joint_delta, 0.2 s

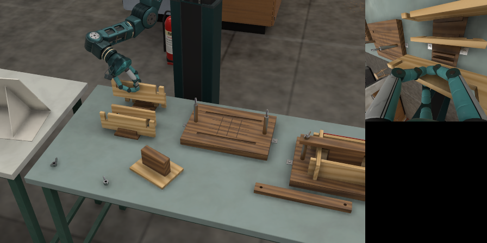R joints 17 26 69 70 -99 108, 505 48 134, -10 53 -84, -36 -81 -46, 5, tips 0 -6 148, 7 4 148, -16 9 152. Torso joints 770. Base. Camera 1656 898 1133, -67 -38 -64, -47 88 -3

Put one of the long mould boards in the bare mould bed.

R501503581517471582509t499513492i476491482m535481473
